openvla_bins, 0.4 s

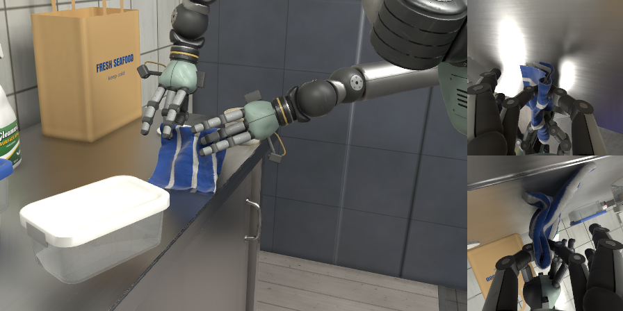R -52 -32 1067, -93 35 10, -9 4 -99, 0, tips 0 -12 145, 23 77 145, 0 6 147, -23 77 145. L -128 -49 1090, -16 99 4, 29 1 96, 0, tips 0 10 144, 23 -78 145, 0 -8 146, -23 -77 145. Camera 423, 3 -94 -35

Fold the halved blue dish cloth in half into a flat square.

140 146 176 123 159 125 0 128 128 128 128 128 128 128 128 128 128 128 128 139 146 176 126 128 129 1 128 128 128 128 128 128 128 128 128 128 128 128
